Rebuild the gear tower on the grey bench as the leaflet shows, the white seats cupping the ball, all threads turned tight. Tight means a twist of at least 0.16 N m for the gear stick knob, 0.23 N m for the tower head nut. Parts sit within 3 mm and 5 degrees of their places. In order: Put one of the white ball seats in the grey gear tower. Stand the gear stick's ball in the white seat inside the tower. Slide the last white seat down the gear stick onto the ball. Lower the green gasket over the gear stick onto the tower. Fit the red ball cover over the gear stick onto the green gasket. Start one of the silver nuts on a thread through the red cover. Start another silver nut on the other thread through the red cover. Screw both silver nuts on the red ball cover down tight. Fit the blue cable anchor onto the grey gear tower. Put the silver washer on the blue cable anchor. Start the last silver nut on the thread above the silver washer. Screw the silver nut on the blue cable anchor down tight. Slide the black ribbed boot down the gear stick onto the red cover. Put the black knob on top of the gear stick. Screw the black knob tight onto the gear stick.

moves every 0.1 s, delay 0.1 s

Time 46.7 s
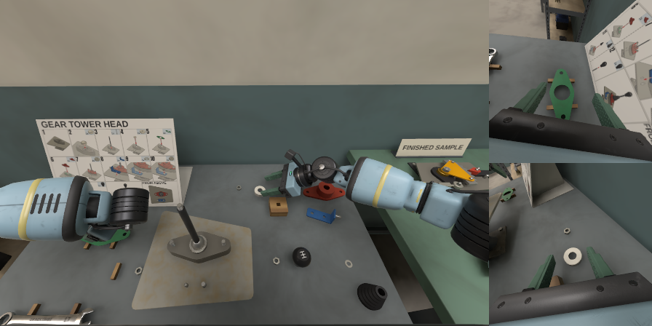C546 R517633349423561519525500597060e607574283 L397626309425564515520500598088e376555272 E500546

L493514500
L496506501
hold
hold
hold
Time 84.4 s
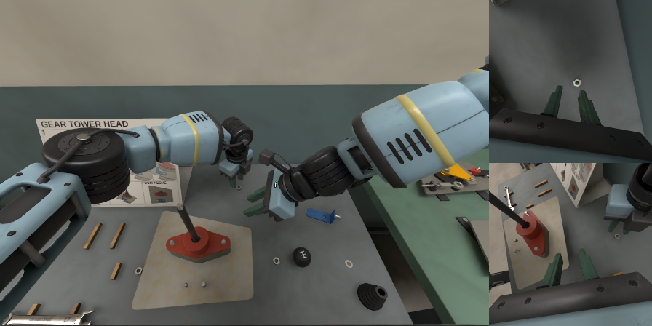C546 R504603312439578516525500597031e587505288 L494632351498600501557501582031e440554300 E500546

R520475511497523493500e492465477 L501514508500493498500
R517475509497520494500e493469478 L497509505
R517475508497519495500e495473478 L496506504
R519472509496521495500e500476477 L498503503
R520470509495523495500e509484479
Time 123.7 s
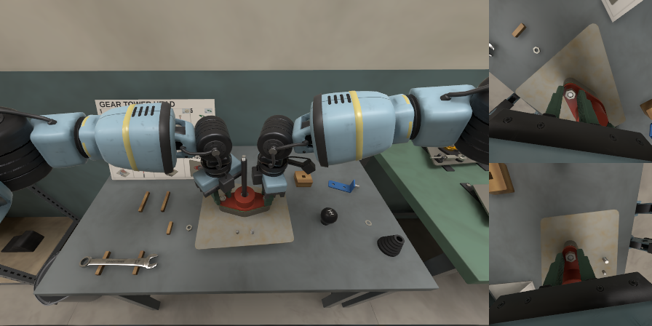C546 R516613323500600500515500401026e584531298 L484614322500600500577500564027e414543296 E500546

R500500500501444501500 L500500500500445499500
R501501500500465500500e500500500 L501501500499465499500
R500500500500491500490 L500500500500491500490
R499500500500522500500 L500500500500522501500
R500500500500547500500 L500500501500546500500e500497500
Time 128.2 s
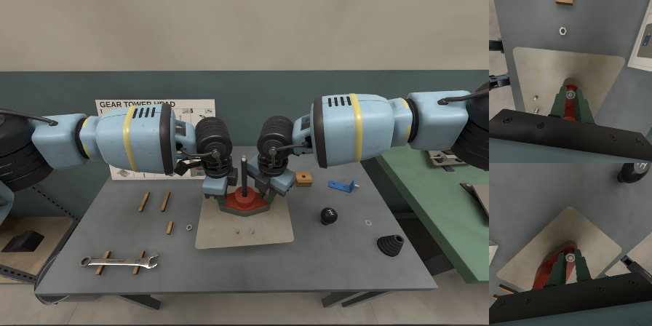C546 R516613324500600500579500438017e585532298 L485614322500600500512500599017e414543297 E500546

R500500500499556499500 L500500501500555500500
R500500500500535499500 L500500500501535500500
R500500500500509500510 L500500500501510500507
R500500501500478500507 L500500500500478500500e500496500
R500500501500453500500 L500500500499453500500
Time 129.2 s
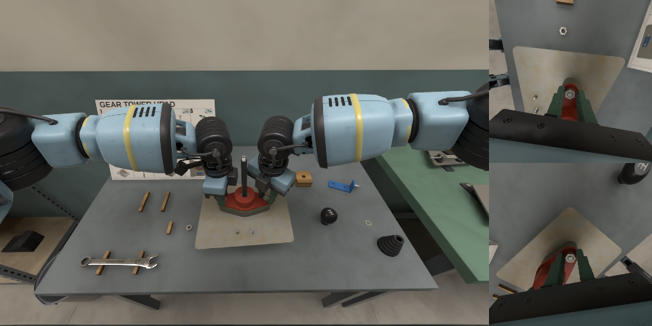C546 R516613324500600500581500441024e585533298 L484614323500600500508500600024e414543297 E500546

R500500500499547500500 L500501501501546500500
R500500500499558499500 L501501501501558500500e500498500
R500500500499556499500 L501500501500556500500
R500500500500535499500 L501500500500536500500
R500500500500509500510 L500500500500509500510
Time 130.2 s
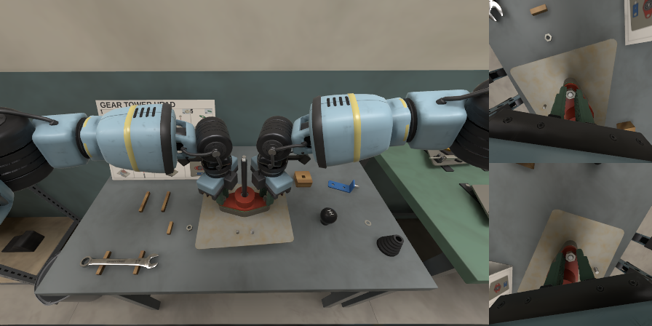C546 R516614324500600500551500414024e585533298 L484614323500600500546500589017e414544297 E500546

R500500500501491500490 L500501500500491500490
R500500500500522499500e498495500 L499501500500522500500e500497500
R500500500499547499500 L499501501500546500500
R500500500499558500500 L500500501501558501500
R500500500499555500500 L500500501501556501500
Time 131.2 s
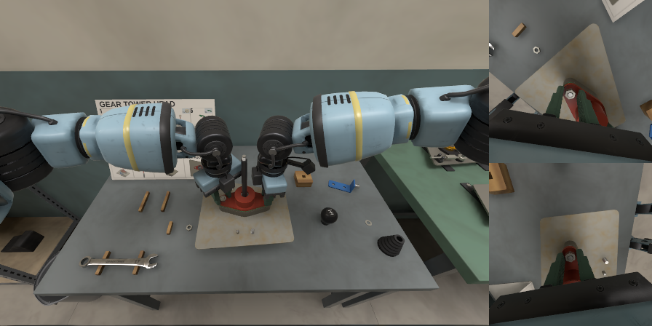C546 R516613323500600500523500403024e584531298 L485614323500600500571500570026e414543297 E500546

R500501500501445500500 L500501499500445499500
R500500500501464500500 L500500500500465500500
R500500500500491500490e498497500 L500500500500491500490
R500500500499522500500 L500500500500522500500
R500500500500546500500 L500500501500547500500e501497500
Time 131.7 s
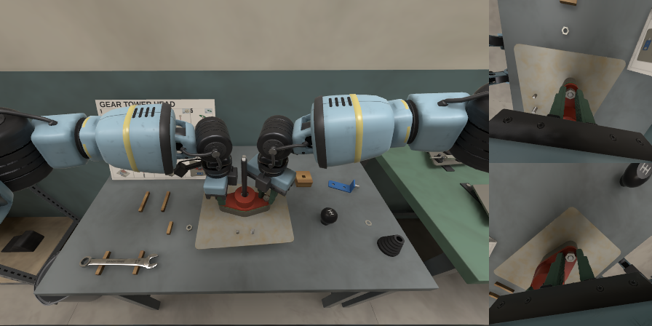C546 R516613324500600500581500441024e585533298 L484614322500600500507500600018e413544297 E500546

R500500500500558499500 L500500501500558501500
R500500500499556499500 L500500501501555500500
R500500500499535500500 L500500501501535500500
R500500500500509500507 L500500501500509500507
R500500501500478500500 L500500501500478500500
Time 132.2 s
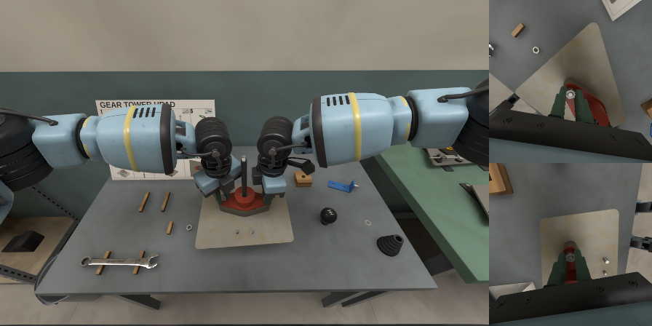C546 R516614324500600500510500401017e584531298 L485615323500600500579500561017e414544297 E500546

R500500500500453500500 L500500501500453500500
R500500500500442501500e502504500 L500500499500442500500e500498500
R500500500501445501500 L500500499500445500500
R500500500501465501500 L500500500500465500500
R500500500500487500500 L500500500500487500500
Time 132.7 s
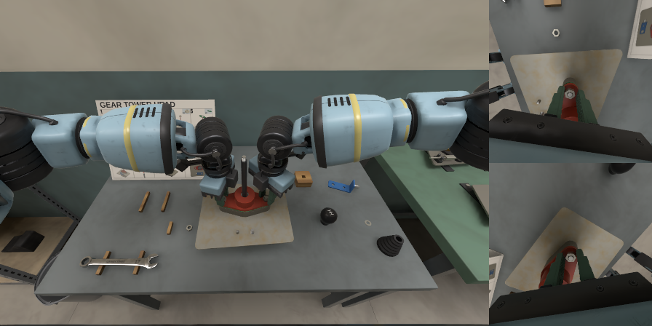C546 R516614324500600500569500427024e585533298 L484615323500600500526500596024e414543297 E500546

hold
R500500500500500500500
R500500500500504500490 L500500500500504500490
R500500500500524500500 L500500500500524500500
R500500500500547499500 L500500501500546500500
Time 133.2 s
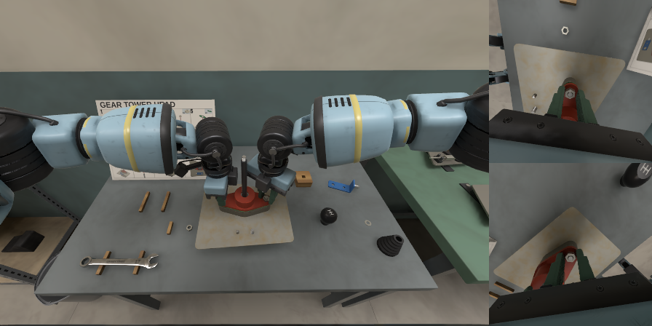C546 R516614324500600500581500441020e585533298 L484615323500600500508500600018e414543297 E500546

R500500500499557499500e497493500 L500500501500557500500e500498500
R500500500499555499500 L500500501501555500500
R499500500500536500500 L500500501501536500500
R499500500500509500507 L500500501500509500507
R499500500500477500500 L500500501500478500500
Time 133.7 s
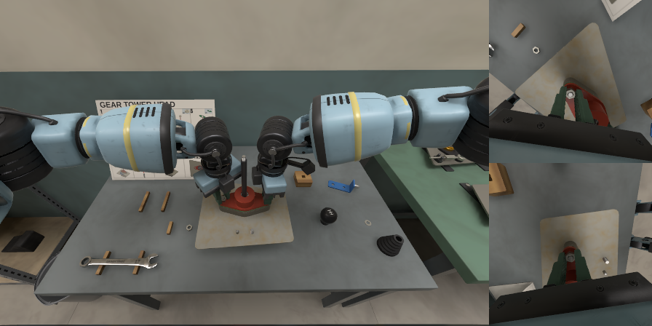C546 R516614324500600500510500401017e584531298 L484614323500600500580500561017e414543297 E500546

R500500500500453500500 L500500500500453500500
R501500500500443501500 L500500499500442500500e500498500
R501500500501445501500 L500500499500445500500
R500500500501465501500 L501500500500465500500
R500500500500491500490e499498500 L500500500500491500490
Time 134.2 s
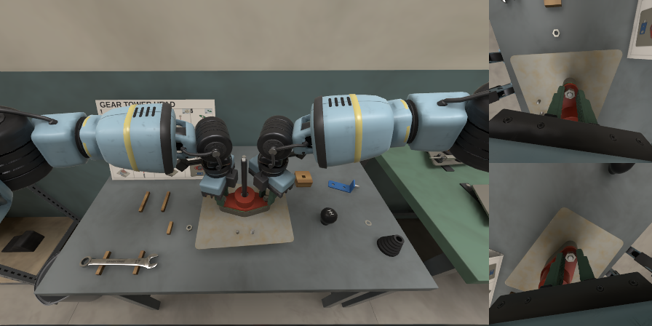C546 R516613324500600500568500427024e585533298 L484614323500600500526500597024e414543297 E500546

R500500500499522499500 L500500500500522500500
R500500500500546499500 L500500500500547500500
R500500500500558500500 L500500501500558500500
R500500500500488500500 L500500500500487500500
hold
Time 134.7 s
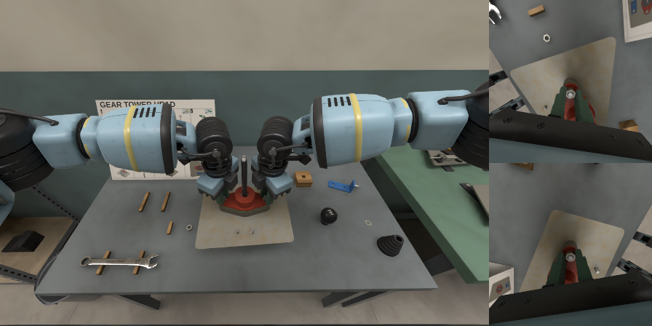C546 R516614324500600500540500408019e585532298 L485614323500600500558500581017e414544297 E500546

R500500500
hold
hold
R500500500500500500510
R500500500500500500506
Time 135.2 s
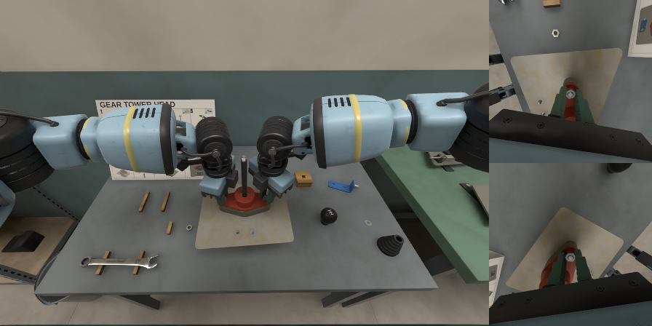C546 R516613324500600500567500426018e585533298 L485614322500600500528500596017e414544297 E500546

hold
hold
R500500500500497500500
R500500500500484500500
R500500500500475500500
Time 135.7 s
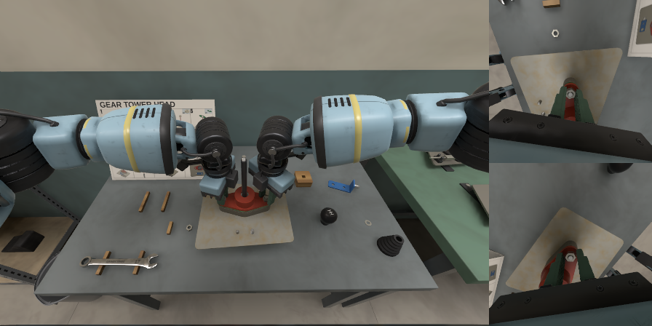C546 R516613324500600500568500427024e585533298 L484614322500600500529500596017e414544297 E500546

R501500500500482500500e500499500
R500500500500496500484 L500500500500504500492
R500500500500511500500 L500500500500516500500e501497500
R500500500500520500500 L500500500500525500500
R500500500500516500500 L500500500500518500500
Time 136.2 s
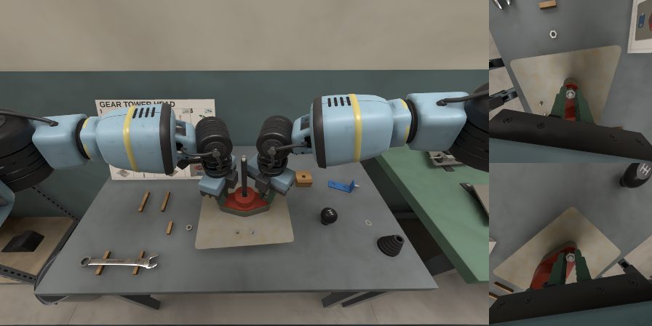C546 R516613324501600500580499440016e585533298 L485614322500600500538500592016e414544296 E500546

L500500500500507500500
hold
hold
L500500500500514500500
L500500500500526500500
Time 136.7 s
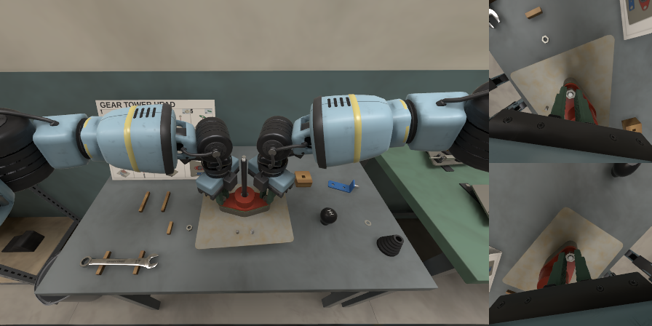C546 R516614324500600500572500430016e585533298 L484615323500600500553500585016e414544297 E500546

L500500500500520500500
L500500500500508500500
hold
hold
L500500500500500500510
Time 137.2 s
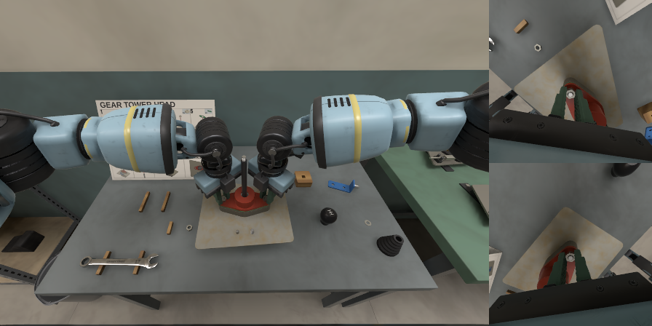C546 R516614324500600500572500430016e585533298 L484615323500600500573500568016e414544297 E500546

L500500500500500500508
hold
hold
L500500500500496500500
L500500500500477500500
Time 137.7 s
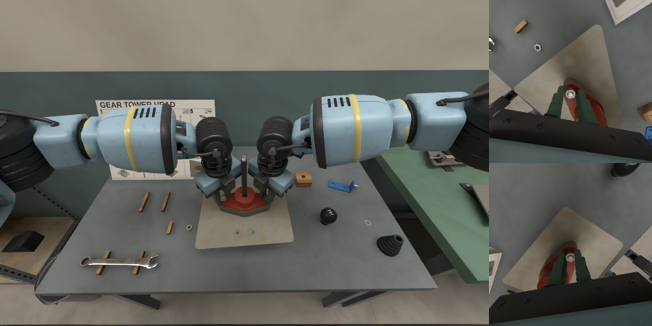C546 R516614324500600500571500430016e585533298 L485615323500600500573500568024e414544297 E500546

L500500500500458500500
L500500500500448500500e500497500
L500500500500450500500
L500500500500468500500
L500500500500491500484
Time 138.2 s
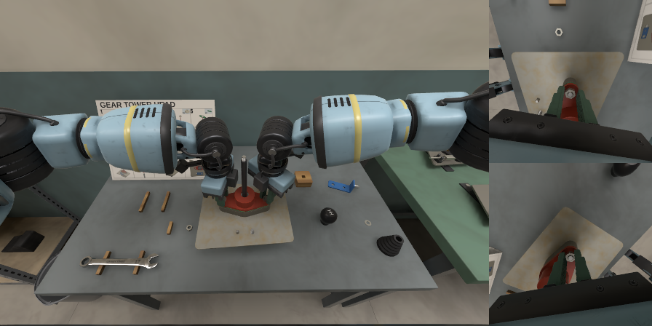C546 R516614324500600500571500430016e585533298 L484615323500600500521500598024e414544297 E500546

L500500500500517500500
L500500500500534500500
L500500500500526500500
L500500500500510500500
L500500500500502500500
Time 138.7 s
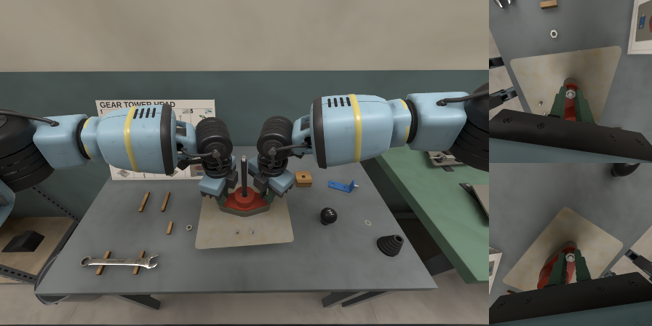C546 R516614324500600500571500430016e585533298 L484615323500600500534500594018e414544297 E500546

hold
hold
L500500500500516500506
L500500500500532500500
L500500500500538500500
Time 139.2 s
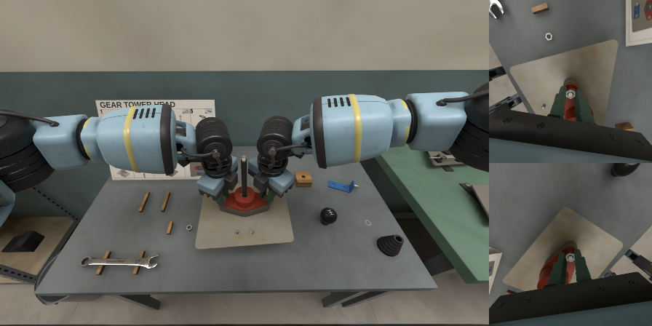C546 R516614324500600500571500430016e585533298 L484615323500600500544500590018e414544297 E500546

L500500500500535500500e500496500
R500500500500500500500 L500500500500497500500
hold
hold
hold
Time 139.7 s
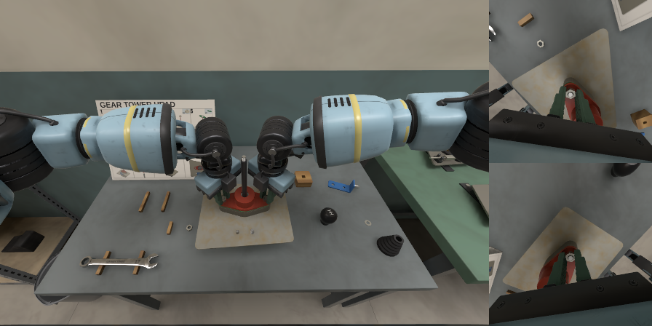C546 R516614324500600500571500430016e585533298 L485615323500600500565500576018e414543297 E500546

hold
L500500500500500500510
L500500500500500500506
hold
hold
L500500500500499500500
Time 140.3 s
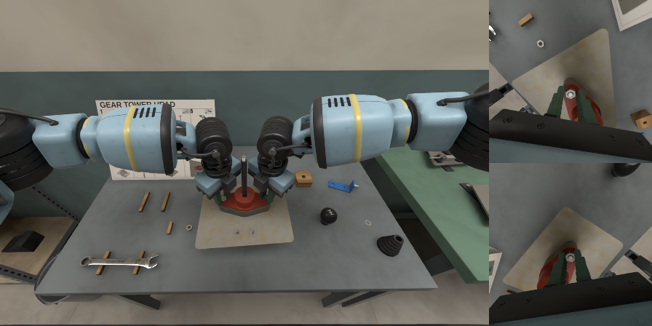C546 R516614324500600500572500430016e585533298 L485615322500600500565500576024e414543297 E500546

L500500500500484500500
L500500500500467500500
L500500500500471500500
L500500500500488500483
L500500500500507500500
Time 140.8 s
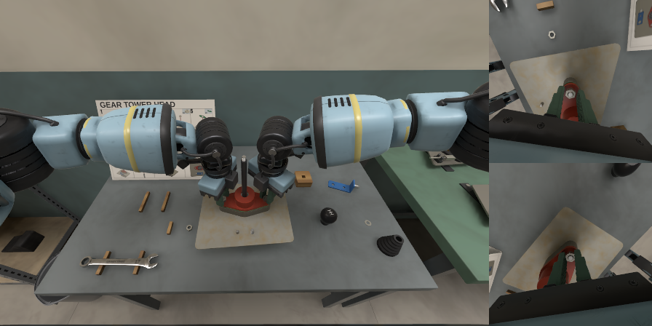C546 R516614324500600500572500430016e585533298 L485615322500600500537500593024e414544297 E500546

L500500500500520500500
L500500500500518500500
hold
hold
R500500500500501500511 L500500500500501500511
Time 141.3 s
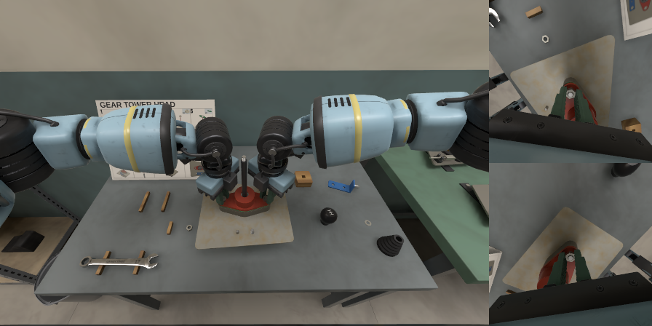C546 R516614324500600500572500430016e585533298 L485615322500600500552500585016e414544297 E500546

hold
hold
hold
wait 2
R500495500 L499494500
R502489500 L498489500
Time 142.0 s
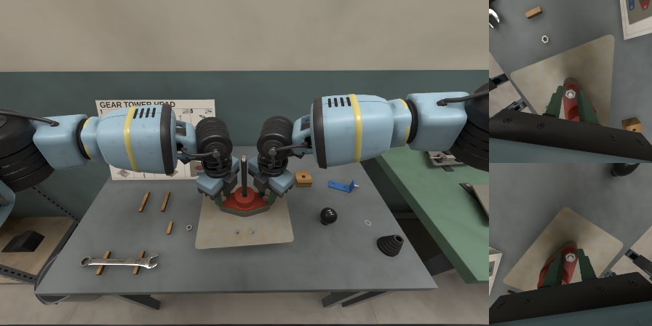C546 R516614324500600500571500430027e585533298 L485615322500600500553500585027e414544297 E500546

R507485500 L492485500
R514485500500499500500 L485486500500501500500
R524489502500497500500 L478491502500502500500
R532495506500494500529 L475499505500504500504
R537501513500487500500 L477508512500510500500
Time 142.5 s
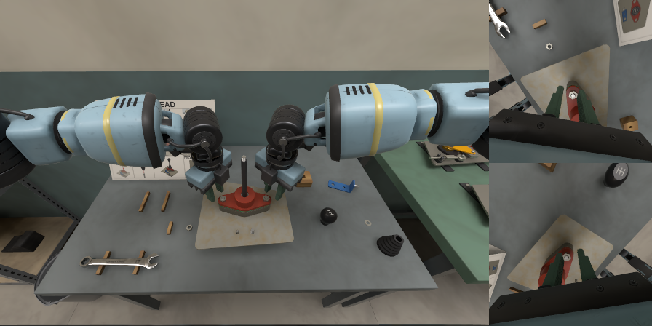C546 R522607324500600500572500431027e591530296 L479608323500600500554500584027e408541295 E500546

R538506519500480500500 L480516518500517500500
R539509524500476500500 L479523525500523500500
R540509525500474500500e518508492 L478524530501527500500
R540509525500473500500e516507492 L476517532501529500500
R540509525501472500500e514508493 L476506532501530500500
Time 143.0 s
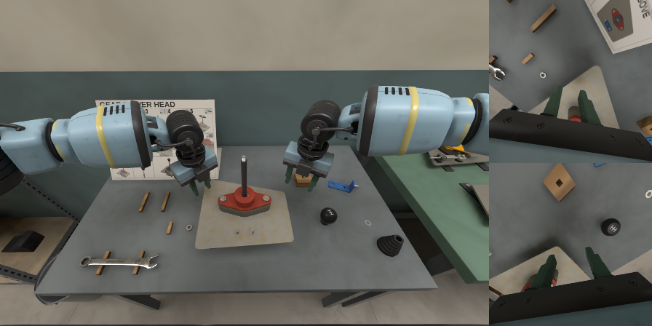C546 R543610334500600500592500461056e603533291 L466617333500600500579500561031e403546292 E500546

R542509524501471501500e514510493 L476494532501530501500
R543510522501471501500e513509493 L478485531501529501500
R543509519501470500500e512509493 L481480527501526500500
R545511515501469500500e513510492 L484482521500521500500
R546511511501469500500 L489487514500514500500
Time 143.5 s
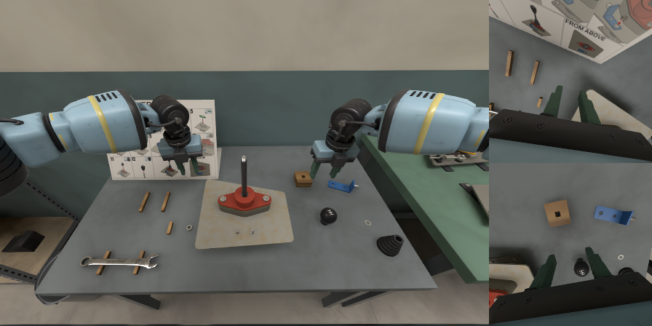C546 R563614346500600500600500507056e611538287 L455615348500600500598500518031e403545293 E500546

R547509509501468500500 L494491509501509500500
R547511505500467500500 L497497504
R547510502501467500500
R545510500501468500500
R543510500501470500500
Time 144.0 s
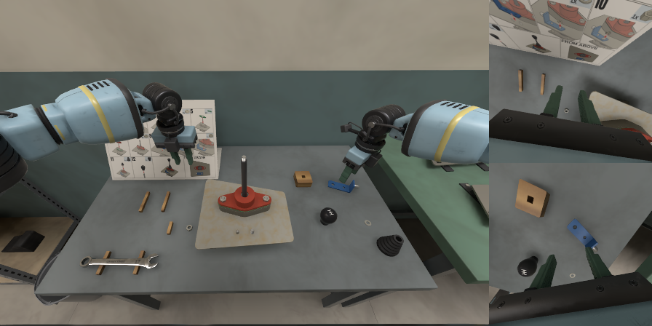C546 R590620351500600500575501566056e618544282 L450610354501600500600499498031e404544293 E500546

R537510499500474500500
R529509500500479499500
R516511502501485499500
R505513503501491500500
R499512502500496500500
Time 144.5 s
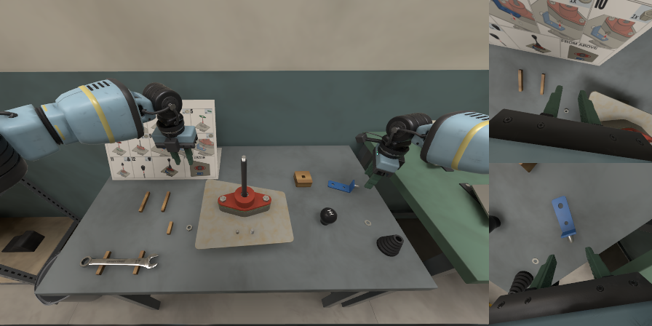C546 R607626351500600500540500592056e622548278 L451610354500600500600500499031e404544293 E500546

R496509502
R497505502
R499502501500500500500
R500500500
hold
